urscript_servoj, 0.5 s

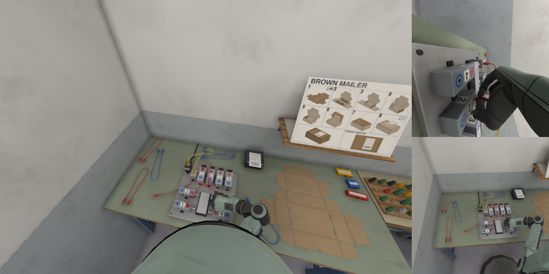R joints 38 -9 106 63 -102 -146, 448 -20 67, 71 25 -66, -26 96 10, 0, tips 22 42 128, 27 68 132, 8 54 76, -14 52 68. Torso joints 771. Base. Head 7 46. Camera 110 10 893, 69 8 -72, 11 -99 0
servoj([0.6626, -0.1541, 1.8439, 1.0965, -1.7850, -2.5506])
rq_move(255)
set_thumb([0.022, 0.042, 0.128])
set_index([0.027, 0.068, 0.132])
set_middle([0.008, 0.054, 0.076])
set_ring([-0.014, 0.052, 0.068])
set_torso([0.771])
set_base([0.000, 0.000, 0.0000])
set_head([0.1152, 0.8014])

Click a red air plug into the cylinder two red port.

servoj([0.6619, -0.1536, 1.8325, 1.0936, -1.7801, -2.5582])
set_thumb([0.026, 0.066, 0.114])
set_index([0.030, 0.043, 0.114])
set_ring([-0.013, 0.052, 0.068])
set_base([0.000, 0.000, -0.0001])
